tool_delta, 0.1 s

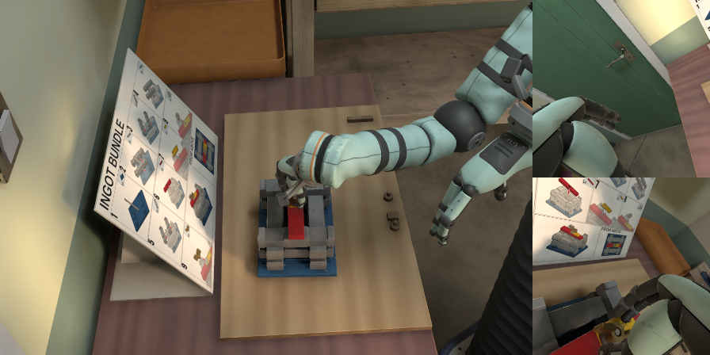R 1 825 709, 0 100 0, -43 0 90, 32, tips 9 17 104, 18 58 104, 3 64 106. L 209 560 445, 0 100 0, 84 0 54, 81, tips 13 10 103, 18 -89 104, 3 -90 105. Base. Camera 962, -4 74 67, 100 5 0

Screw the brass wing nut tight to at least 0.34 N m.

R497501501500500481529t503485500i500519500m501512500 L500500500 B500500500
